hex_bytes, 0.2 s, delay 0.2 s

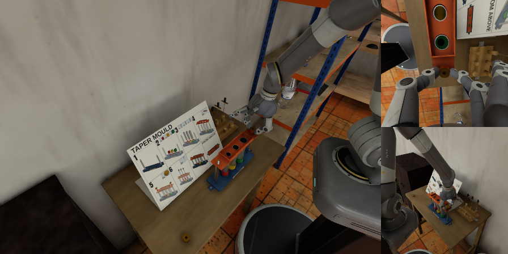R 278 635 650, -11 99 0, -62 -7 78, 19, tips 0 -22 175, 30 112 167, 0 20 177, -30 112 167. Base. Camera 822, -1 69 72, 100 1 0

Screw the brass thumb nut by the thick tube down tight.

80080680B80C7B0CFBF8B8008008008007BC81D8007FF80E8007BF828800800800
